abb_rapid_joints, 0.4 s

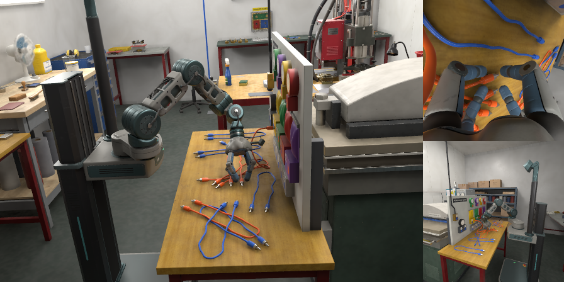R joints 53 -93 49 98 46 46 139, 513 -81 830, 6 -60 -80, -65 -62 43, 42, tips 0 -31 157, 30 0 157, 0 30 158, -30 0 157. Torso joints 585. Base. Camera 520 -1463 1522, -8 93 -36, 100 5 -7
MoveAbsJ [53.3,-92.7,49.2,98.1,45.8,45.7,139.2], vmax, fine, tool0;
g_MoveTo 41.8;
Set_thumb [0.0,-30.5,157.3];
Set_index [30.5,0.0,157.3];
Set_middle [0.0,30.3,157.5];
Set_ring [-30.3,0.0,157.3];
Set_torso [584.8];
Set_base [0.0,0.0,0.0];

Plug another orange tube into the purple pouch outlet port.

MoveAbsJ [54.2,-93.4,48.9,99.3,44.9,44.0,138.2], vmax, fine, tool0;
g_MoveTo 25.3;
Set_thumb [0.0,-19.5,157.3];
Set_index [19.1,0.0,157.4];
Set_middle [0.0,19.0,157.5];
Set_ring [-19.2,0.0,157.2];
Set_base [0.1,0.0,0.0];
